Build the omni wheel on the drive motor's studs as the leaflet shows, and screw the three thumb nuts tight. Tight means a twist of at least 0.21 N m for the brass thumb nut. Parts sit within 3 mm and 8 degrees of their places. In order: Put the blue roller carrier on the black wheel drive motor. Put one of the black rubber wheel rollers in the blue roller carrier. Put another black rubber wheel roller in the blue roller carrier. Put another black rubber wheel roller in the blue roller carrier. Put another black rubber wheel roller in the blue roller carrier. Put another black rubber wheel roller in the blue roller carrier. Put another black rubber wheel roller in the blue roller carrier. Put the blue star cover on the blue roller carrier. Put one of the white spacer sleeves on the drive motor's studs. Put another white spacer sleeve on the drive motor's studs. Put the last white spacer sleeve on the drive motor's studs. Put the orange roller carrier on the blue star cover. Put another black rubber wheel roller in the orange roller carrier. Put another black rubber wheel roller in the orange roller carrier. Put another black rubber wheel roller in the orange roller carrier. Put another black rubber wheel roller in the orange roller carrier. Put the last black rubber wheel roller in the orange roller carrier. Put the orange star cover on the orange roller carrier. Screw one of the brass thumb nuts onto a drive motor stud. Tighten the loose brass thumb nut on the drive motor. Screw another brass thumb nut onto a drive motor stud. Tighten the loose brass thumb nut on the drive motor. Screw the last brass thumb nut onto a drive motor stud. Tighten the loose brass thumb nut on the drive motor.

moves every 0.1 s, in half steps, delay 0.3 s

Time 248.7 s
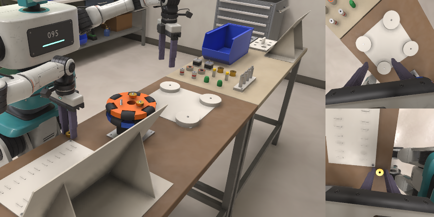C530 R427667488500600500419500559027e403592417 L514623570500600500545500411087e478571634

R504480500499492498500
R512460502499482498500
R529442502500454500500
R548428501499424503500
R558420503498410501500
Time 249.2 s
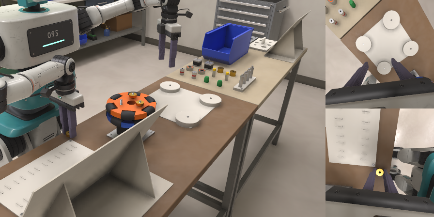C530 R428665488500600500417500556026e403591417 L514623570500600500545500411087e478571634

R559420505500408500500
R558420503500406500500
R558422503499406498500
R554430505499412498500
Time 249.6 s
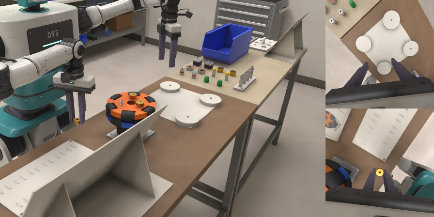C530 R437650488500600500400500509026e407583419 L514623570500600500545500411087e478571634

R552440504500416500500
R554460503500414500500e525488528
R558478503499408498500e521476528
R560488502499406498500e518476527
